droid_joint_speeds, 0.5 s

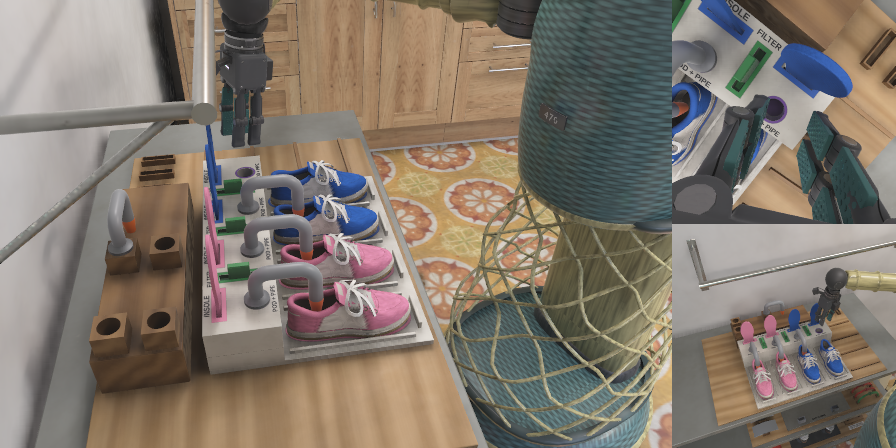R joints 87 61 103 119 -93 -93 55, 672 -273 174, 16 4 -99, 3 -100 -4, 40. Torso joints 555. Base. Camera 971 644 721, -37 -69 -63, -88 48 0

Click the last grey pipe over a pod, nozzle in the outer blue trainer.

[-0.06, 0.10, 0.01, -0.42, 0.18, 0.13, -1.34, 0.65, -0.002, 0.000, 0.000, 0.000]
